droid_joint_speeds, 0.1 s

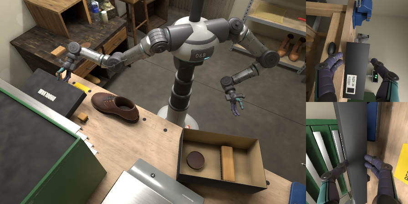R joints -15 50 -48 57 -141 -88 110, -38 -673 989, 61 -60 -52, -37 36 -86, 27, tips 0 -19 96, 8 19 97, -8 19 97. L joints 57 50 62 121 -52 83 118, 341 146 939, 99 -12 -5, 5 0 100, 50, tips 0 31 96, 8 -31 97, -8 -30 97. Torso joints 390. Camera 699 -391 1705, -55 15 -82, 26 97 1

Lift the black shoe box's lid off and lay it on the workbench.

[0.02, -0.02, 0.01, -0.01, 0.00, 0.01, -0.03, 0.86, 0.000, 0.000, 0.000, 0.000, 0.000, 0.000, 0.000, 0.000, 0.000, -0.01, -0.01, -0.01, -0.03, -0.02, 0.00, 0.03, 0.39, 0.000, 0.000, 0.000, 0.000, 0.000, 0.000, 0.000, 0.000, 0.000, -0.004]
